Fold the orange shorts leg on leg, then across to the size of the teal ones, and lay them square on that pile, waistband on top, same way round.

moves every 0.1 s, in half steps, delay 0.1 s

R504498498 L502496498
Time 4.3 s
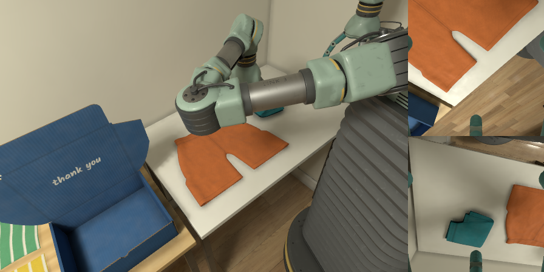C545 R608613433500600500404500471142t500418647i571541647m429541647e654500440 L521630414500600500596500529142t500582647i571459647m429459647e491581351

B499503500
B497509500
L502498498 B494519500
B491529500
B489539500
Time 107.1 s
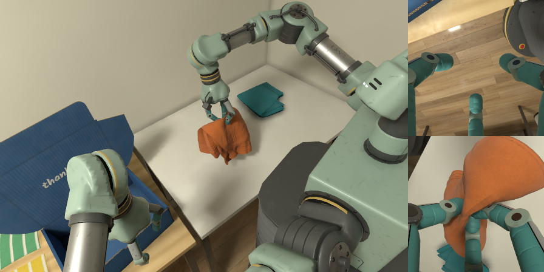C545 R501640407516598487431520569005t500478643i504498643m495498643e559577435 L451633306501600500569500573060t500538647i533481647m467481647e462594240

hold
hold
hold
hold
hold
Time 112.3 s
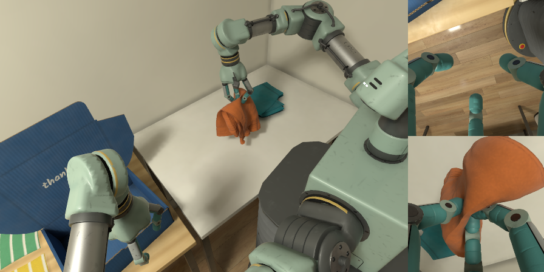C545 R516639433511599494411513544005t500479643i503498643m494498644e579582449 L451633306501600500569500573060t500538647i533481647m467481647e462594239

R537496550500480504500
R537498550500480504500
R537498550502480504500e536526518
R537498550502480504500
R537496550502480504500
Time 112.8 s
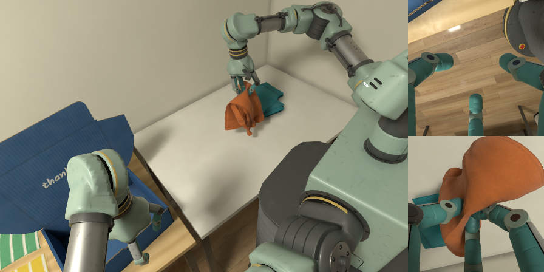C545 R523639443509600496405510531005t500479643i503498643m494498644e588586453 L451633306501600500569500573060t500538647i533481647m467481647e462594239

R539496550500480504500
R539496550500478504500
R542496552500478504500
R539496550502478504500
R539498550502480500500
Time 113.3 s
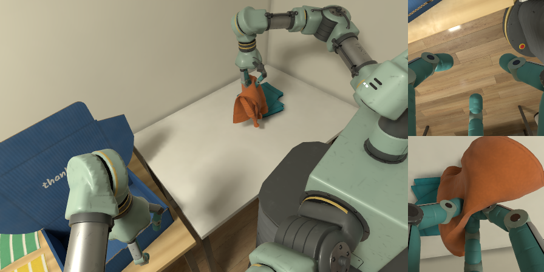C545 R530639454506600498402507516005t500479643i503498643m494498644e597590456 L451633306501600500569500573060t500538647i533481647m467481647e462594239

R539498550503482494500
R537498550503484488500
R537496548504484483500
R537498546504484481500
R539498546506484479500
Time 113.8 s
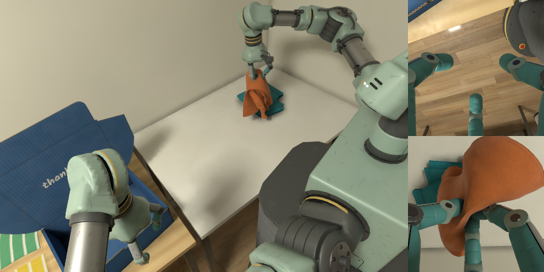C545 R538639465511599501401511503005t500479643i503498643m494498644e601592457 L451633306501600500569500573060t500538647i533481647m467481647e462594239

R539498546506484479500e491486495
R539498546506484479500e491480493
R537498546506484479500e491480493
R537498546504484481500e489488495
R537498544504484481500e488492497
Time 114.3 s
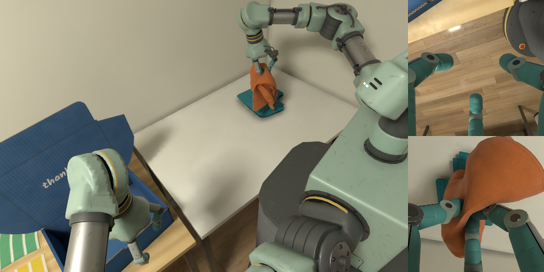C545 R546640475525597506403525493005t500479643i503498643m494498644e600589456 L451633306501600500569500573060t500538647i533481647m467481647e462594239

R539500544504486481500m535486468e492494497
R537500542506486481500e490492497
R537498542506486481500e490494497
R536498540506484481500e492494497
R536500538504486481500e492500499
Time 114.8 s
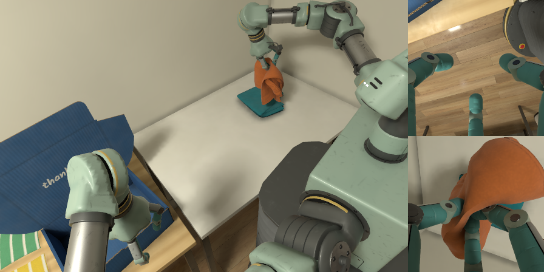C545 R554640484536592512409538484005t500479643i503498643m494498644e600587455 L451633306501600500569500573060t500538647i533481647m467481647e462594239

R536500538504486481500e492506501
R536500536504486483500e496508502
R536500536504486483500e496508502
R534500535504486483500e496504500
R532500535504488483500e494506501
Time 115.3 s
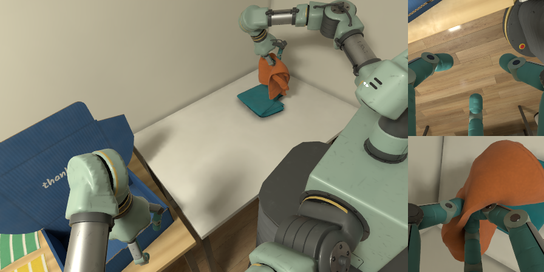C545 R561640492546587519417550476005t500479643i503498643m494498644e600587455 L451633306501600500569500573060t500538647i533481647m467481647e462594239

R532500533504488483500
R531500531505488485500
R531500529505488485500
R529500527503488486500
R529500527503490486500
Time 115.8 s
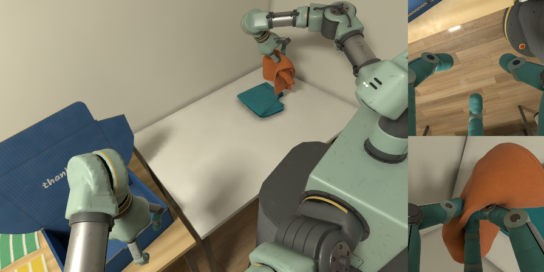C545 R567641500553581525425559471005t500479643i503498643m494498644e601588456 L451633306501600500569500573060t500538647i533481647m467481647e462594239

R527500525503490488500
R527500523503490488500
R524500522503490490500
R524498520503492490500
R522498520503492490500t500524487
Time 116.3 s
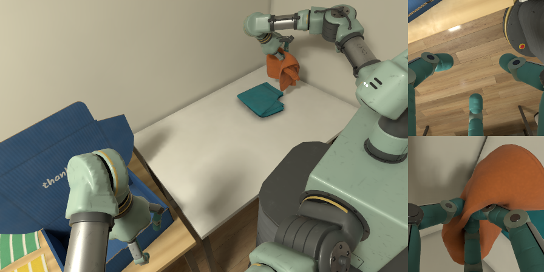C545 R573641505559575531433566466004t500479643i503498643m494498644e602591457 L451633306501600500569500573060t500538647i533481647m467481647e462594239

R520498516503494490500
R513498511
hold
hold
R502498498500498500500
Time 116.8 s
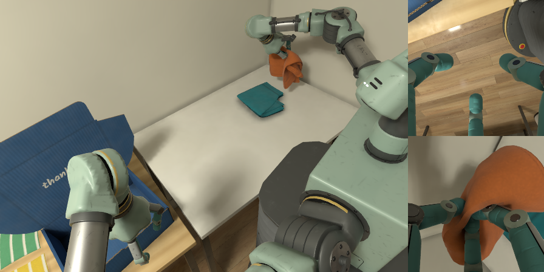C545 R576641509561571534438570465004t500479644i503499643m494498644e603593457 L451633306501600500569500573060t500538647i533481647m467481647e462594239

hold
hold
hold
hold
hold
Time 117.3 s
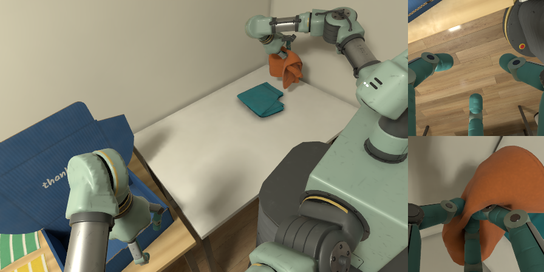C545 R576641509561571535438570464004t500479644i503499643m494498644e603593458 L451633306501600500569500573060t500538647i533481647m467481647e462594239

hold
hold
hold
hold
hold
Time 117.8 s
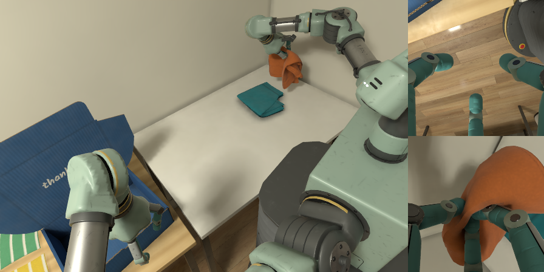C545 R576641509561571535438570464004t500479644i503499643m494498644e603593458 L451633306501600500569500573060t500538647i533481647m467481647e462594239

hold
hold
hold
hold
hold
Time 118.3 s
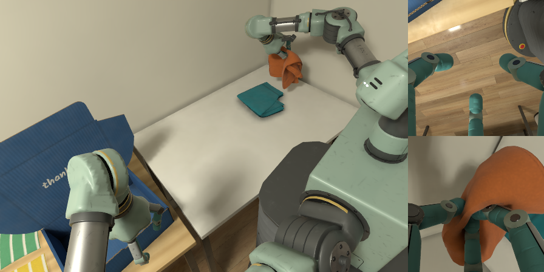C545 R576641509561571535438570464004t500479644i503499643m494498644e603593458 L451633306501600500569500573060t500538647i533481647m467481647e462594239

hold
hold
hold
hold
hold
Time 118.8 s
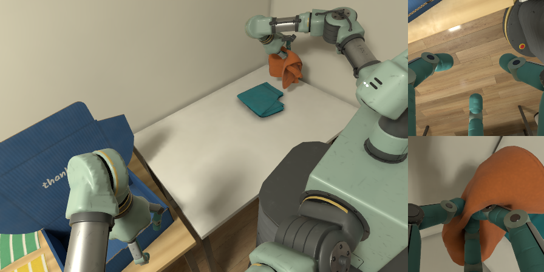C545 R576641509561571535438570464004t500479644i503499643m494498644e603593458 L451633306501600500569500573060t500538647i533481647m467481647e462594239

hold
hold
hold
hold
hold
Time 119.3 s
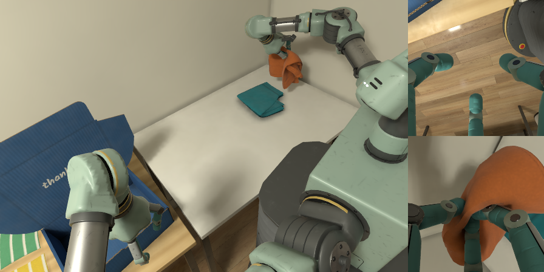C545 R576641509561571535438570464004t500479644i503499643m494498644e603593458 L451633306501600500569500573060t500538647i533481647m467481647e462594239

R506500499
R508504499
R512508499502500498500
R512510499
R512510499
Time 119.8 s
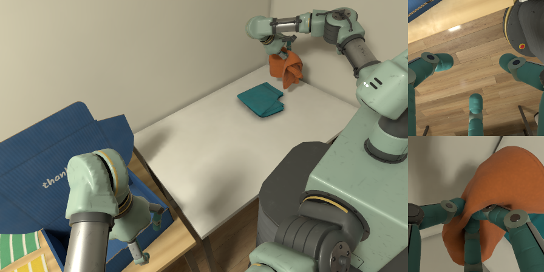C545 R577642509561571535439570464004t500479644i503499643m494498644e604594458 L451633306501600500569500573060t500538647i533481647m467481647e462594239

R512510499502500498500
R514512497
R514514497502500498500
R514516497
R514516497502500498500
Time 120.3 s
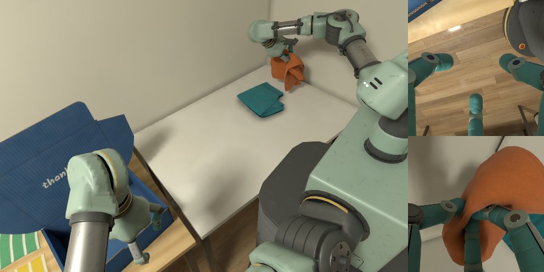C545 R579645509562570535440572465004t500479644i503499643m494498644e606595458 L451633306501600500569500573060t500538647i533481647m467481647e462594239

R514518497
R512518497502500496500
R510520495
R508520495502500496500
R507522493
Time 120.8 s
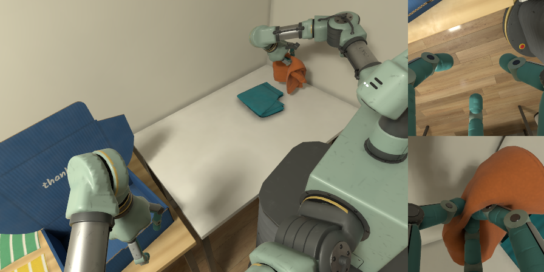C545 R581649509564568536441573466004t500479644i503499643m494498644e608598459 L451633306501600500569500573060t500538647i533481647m467481647e462594239

R505524493502500498500
R505526493502500498500
R505528493
R505528493502500496500
R505528493
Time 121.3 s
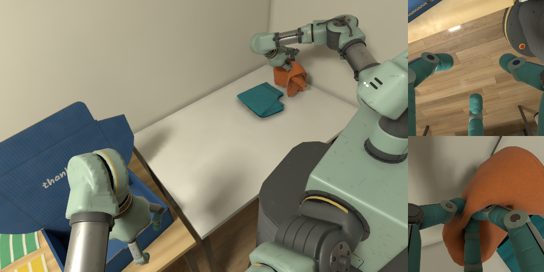C545 R582655508565567537442575467004t500479644i503499643m494498644e608600459 L451633306501600500569500573060t500538647i533481647m467481647e462594239

R505526491502500496500
R503522492m535485468
R501516492502500498500
R495510490
R487506489502500498500
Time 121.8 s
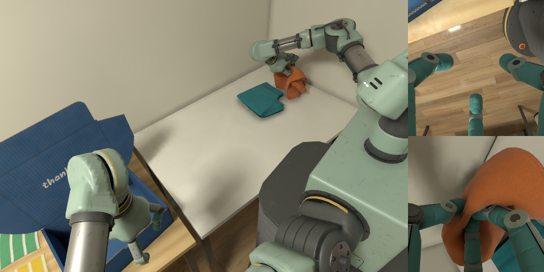C545 R583661506566565537444576468004t500479644i503499643m494498644e607603460 L451633306501600500569500573060t500538647i533481647m467481647e462594239

R478504486
R472504485
R468502483
R470502483
R470502483502500498500
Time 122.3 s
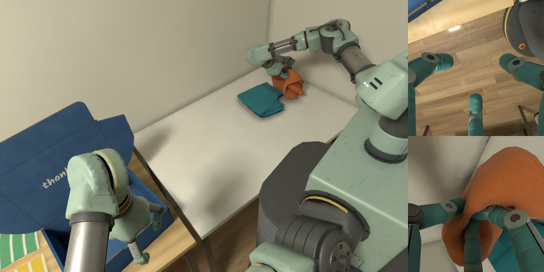C545 R578662504567564538444577468004t500479644i503498643m494498644e603603459 L451633306501600500569500573060t500538647i533481647m467481647e462594239

R474500487
R474500487
R477500488
R476500486
R479500488
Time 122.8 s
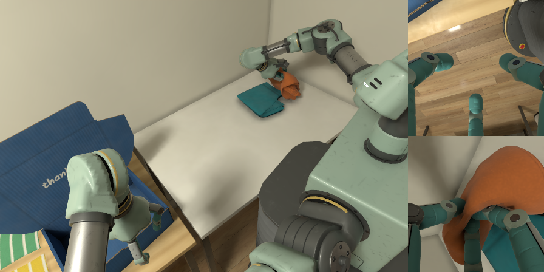C545 R572663501568563538445578469004t500479644i503498643m494498644e596602459 L451633306501600500569500573060t500538647i533481647m467481647e462594239

R479500488
R479500490
R481500490500500498500
R481498490
R483498490e476510497
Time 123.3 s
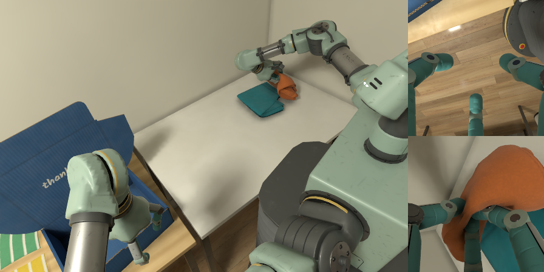C545 R568664499568563538445578469004t500479644i503498643m494498644e591602458 L451633306501600500569500573060t500538647i533481647m467481647e462594239

R483498492
R485498492
R485498493
R487498493502498500500
hold
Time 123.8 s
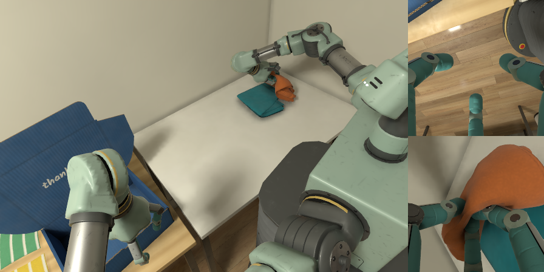C545 R564664498568563538446578469004t500479644i503498643m494498644e588603457 L451633306501600500569500573060t500538647i533481647m467481647e462594239

hold
R502496498500500500500
R502496500
hold
hold
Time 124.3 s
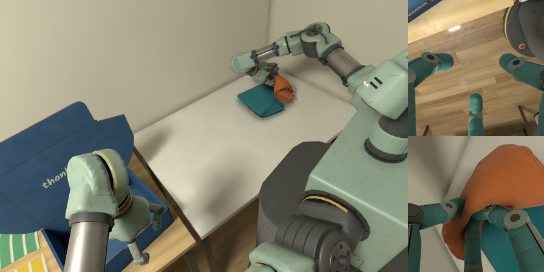C545 R563664497568562539446578469004t500479644i503498643m494498644e587603457 L451633306501600500569500573060t500538647i533481647m467481647e462594239

hold
R502494498500496498500
R502492498500492496500
R504490498498490496500
R504488500497488494500
R504488500495486494500
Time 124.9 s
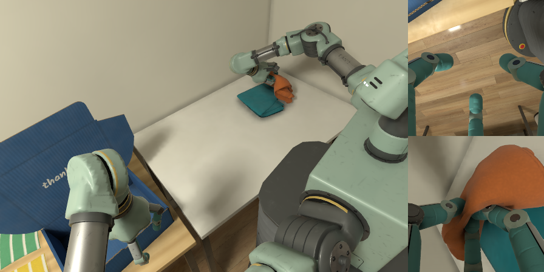C545 R562663497568561541449579466004t500479644i503498643m494498644e587603457 L451633306501600500569500573060t500538647i533481647m467481647e462594239

R504488500495484494500
R504488500495482494500
R504488500495480492500
R502490500495480492500
R502492498495480492500
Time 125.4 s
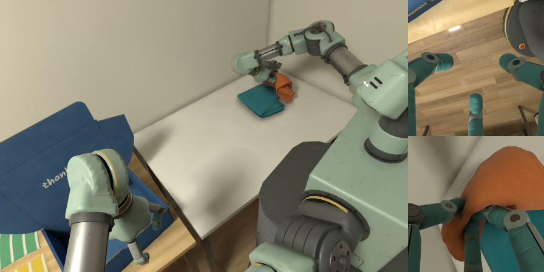C545 R563661498565560547457580458004t500479644i503498643m493498644e590602457 L451633306501600500569500573060t500538647i533481647m467481647e462594239

R502492498495480492500
R504494498495478492500
R504494500495476492500
R504496500495476492500
R502498500497476492500
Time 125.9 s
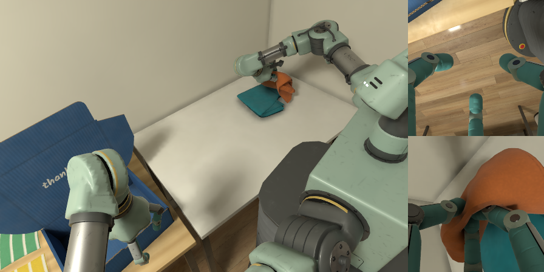C545 R563660498560558555468580449004t500479644i502499643m493498644e593602458 L451633306501600500569500573060t500538647i533481647m467481647e462594239

R500500500497476492500e514506503
R498502500497476494500m536485467
R500504500497476494500
R498506498497478494500
R498508496499482494500
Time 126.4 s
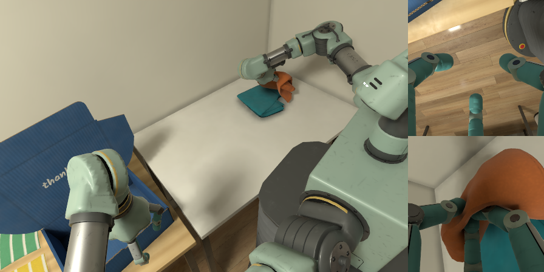C545 R562661498553557563481580443004t500479644i502499643m493498644e597604459 L451633306501600500569500573060t500538647i533481647m467481647e462594239

R496510496
R494512497500498500500
R491514495500502502500
R489514495502504504500
R487516493502504502500
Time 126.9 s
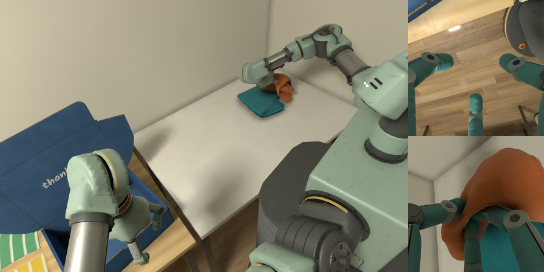C545 R560664498550556565485580442004t500479644i502499643m493498644e598606459 L451633306501600500569500573060t500538647i533481647m467481647e462594239

R487516493502504502500
R487516495500504502500
R489514495
R494508497500502502500
hold
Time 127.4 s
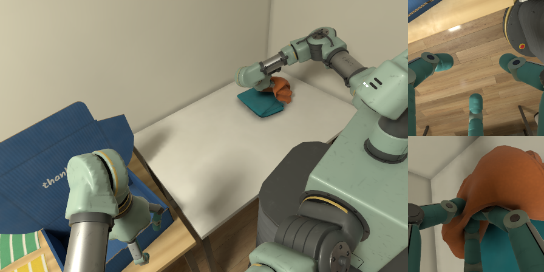C545 R558668497551557564483581443004t500479644i502499643m493498644e593608459 L451633306501600500569500573060t500538647i533481647m467481647e462594239

hold
hold
R502498500
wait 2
R502496500502502502500
R502496500504506504500
R500494500505510506500
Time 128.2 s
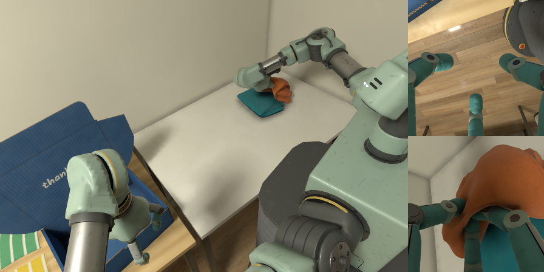C545 R557668497552556564482581444004t500479644i502499643m493498644e593609459 L451633306501600500569500573060t500538647i533481647m467481647e462594239

R500494500507514505500
R500494502507514507500
R500496502507516507500
R498494502507516509500
R498496500507518509500
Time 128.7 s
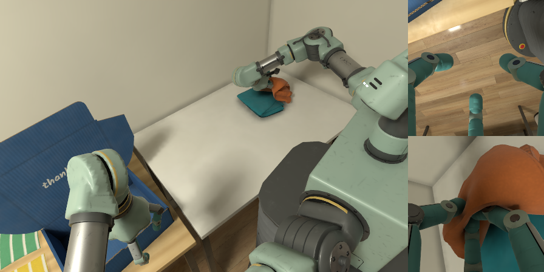C545 R557667497555556562473582450004t500479644i502499643m493498644e590608458 L451633306501600500569500573060t500538647i533481647m467481647e462594239

R498496500509520509500
R498496500509520509500
R498496500509520509500
R498496500509520511500i468485469
R496496498509522511500
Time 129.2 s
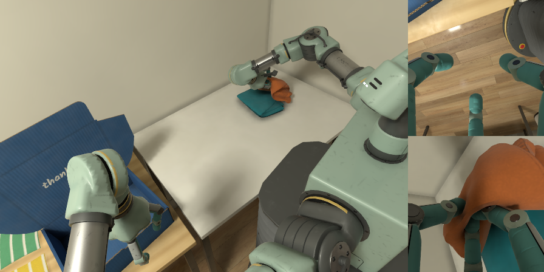C545 R556667498560556557461583460004t500479644i503498643m494498644e586606457 L451633306501600500569500573060t500538647i533481647m467481647e462594239

R496496498511522511500
R496496498511522511500
R496496498511522511500
R494498499507520509500
R494502497505518508500
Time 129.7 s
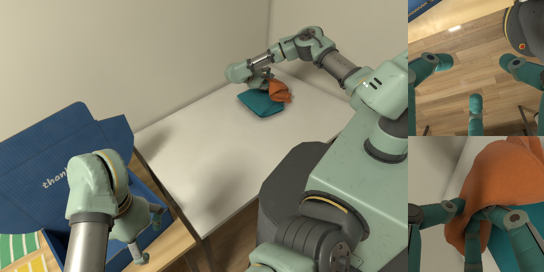C545 R555667497564557551449582473004t500479644i503499643m494498644e582605456 L451633306501600500569500573060t500538647i533481647m467481647e462594239

R489508495503514506500
R489512493502512504500
R487516491500510502500
R485518492500510502500
R485520492500510502500
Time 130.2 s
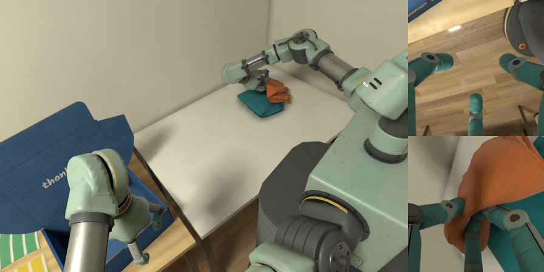C545 R552669496567558546444580480004t500479644i503498643m494498644e577606454 L451633306501600500569500573060t500538647i533481647m467481647e462594239

R485520492498510502500
R487518491
R489516491496502500500
R489514491496500500500
R489512491494498499500
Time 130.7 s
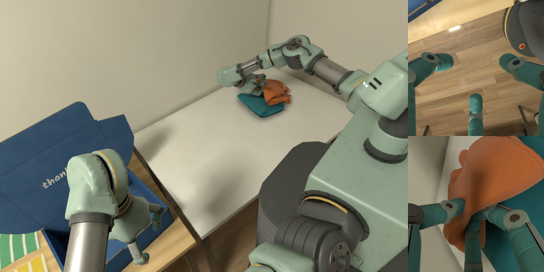C545 R549674495569560541442580481004t500479644i503498643m494498644e571610452 L451633306501600500569500573060t500538647i533481647m467481647e462594239

R489512491
R489512491494500499500
R491510493
R493508493496500500500
hold
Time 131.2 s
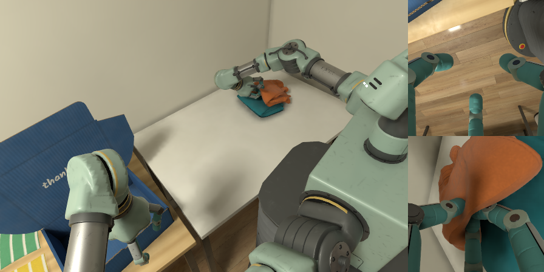C545 R546677493569560539443579478004t500479644i503498643m494498644e568613451 L451633306501600500569500573060t500538647i533481647m467481647e462594239

R500502496
hold
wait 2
R500498500
R498500500500498500500
R496502500500496498500
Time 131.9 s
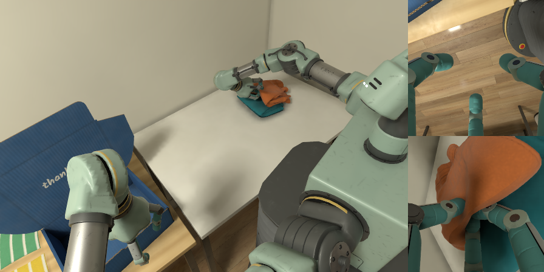C545 R546678493569561539443579477004t500479644i503498643m494498644e568614450 L451633306501600500569500573060t500538647i533481647m467481647e462594239

R494502501
R492504501498494498500
R492502501
R492504499498494500500
R492504499498494500500
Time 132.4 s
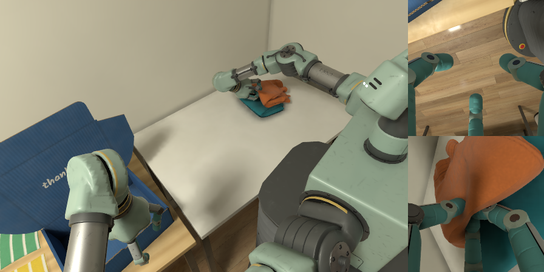C545 R544679493569560541445580475004t500479644i503498643m494498644e566615450 L451633306501600500569500573060t500538647i533481647m467481647e462594239

R490506499498494500500
R490508499498494500500
R490508497498492500500
R489508495
R489506495498492500500
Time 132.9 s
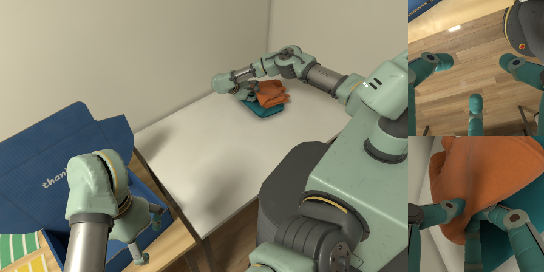C545 R541680493567561543446579472004t500479644i503499643m494498644e565617449 L451633306501600500569500573060t500538647i533481647m467481647e462594239

R491508495498494498500
R491508495498494498500
R491508495498494500500
R491508495496494500500
R491508495496494500500
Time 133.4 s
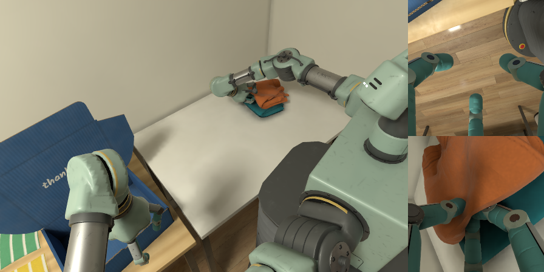C545 R539682492565561545448579468004t500479644i503499643m494498644e563619448 L451633306501600500569500573060t500538647i533481647m467481647e462594239

R493508493
R493506491498498500500
R495506490
R495504488
R495504488498500500500
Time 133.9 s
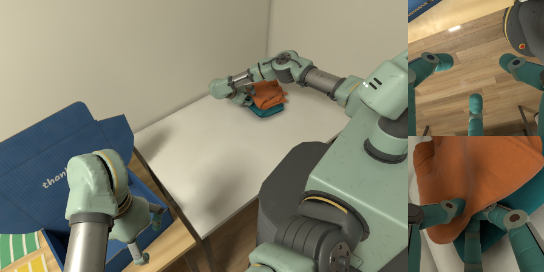C545 R537685491564562545449578465004t500479644i503499643m494498644e562620447 L451633306501600500569500573060t500538647i533481647m467481647e462594239

R497504488
hold
hold
hold
hold
